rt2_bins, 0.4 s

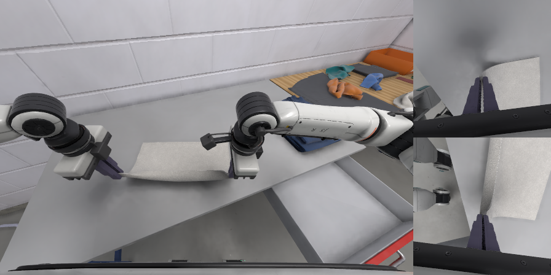R 363 -85 916, 9 0 -100, 100 0 9, 3. L 360 291 914, 8 0 -100, 100 1 8, 6. Base. Head 0 48. Camera 149 0 1326, 67 0 -74, 0 -100 0

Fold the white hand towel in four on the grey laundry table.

0 139 128 132 128 132 128 252 139 128 132 128 131 126 241 128 128 128 128 128
